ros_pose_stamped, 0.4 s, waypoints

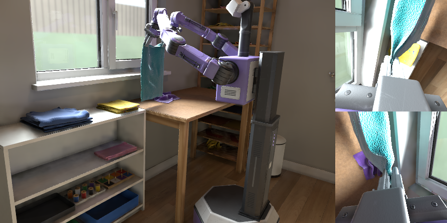R 670 -86 1211, 52 0 -85, 85 0 52, 7. L 669 111 1213, 52 0 -85, -85 0 -52, 7. Base. Camera -455 1555 1243, 53 -81 -25, -83 -55 3
right_pose: {position: {x: 0.6695, y: -0.0856, z: 1.2115}, orientation: {x: 0.682, y: 0.679, z: 0.192, w: 0.193}}
right_gripper: {position: 0.0074}
left_pose: {position: {x: 0.6695, y: 0.1107, z: 1.2129}, orientation: {x: -0.680, y: 0.680, z: -0.193, w: 0.193}}
left_gripper: {position: 0.0066}
base: {forward: 0.0000, left: 0.0000, turn_left: 0.000}

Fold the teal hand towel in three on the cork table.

right_pose: {position: {x: 0.6627, y: -0.0871, z: 1.2157}, orientation: {x: 0.681, y: 0.679, z: 0.194, w: 0.195}}
right_gripper: {position: 0.0062}
left_pose: {position: {x: 0.6629, y: 0.1093, z: 1.2170}, orientation: {x: -0.679, y: 0.680, z: -0.195, w: 0.196}}
left_gripper: {position: 0.0069}
base: {forward: -0.0839, left: 0.0025, turn_left: -0.060}
